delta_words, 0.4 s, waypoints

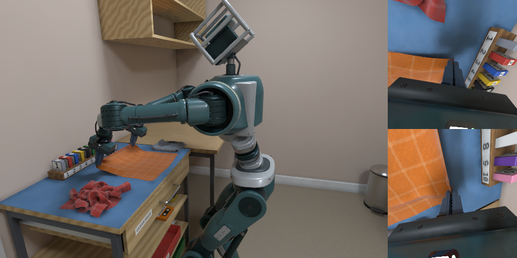R -364 445 1296, -35 93 11, -89 -37 27, 3. L -456 441 1027, -35 93 12, -89 -37 25, 2. Base. Camera 1303, -1 27 96, 100 2 0

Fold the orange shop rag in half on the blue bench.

R right 7 up 7 near 1 tipaway 0 close 3 L right 8 up 9 near 3 tipaway 0 close 1 B500500501
